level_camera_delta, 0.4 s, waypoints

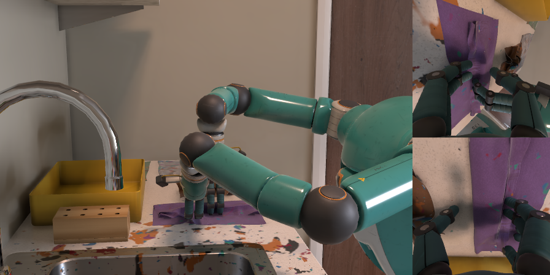R 13 393 1222, 1 100 2, 12 2 -99, 82, tips 0 -50 145, 12 49 146, -12 49 146. L -36 370 1151, -8 68 72, -7 -73 68, 31, tips 0 24 145, 12 -24 146, -12 -24 146. Base. Camera 412, 0 18 98, 100 1 0

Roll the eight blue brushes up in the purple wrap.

R500501500501500500501t500499500i500499501m500501500 L517499469498500500487t500495500i500510500m500510500 B500500500
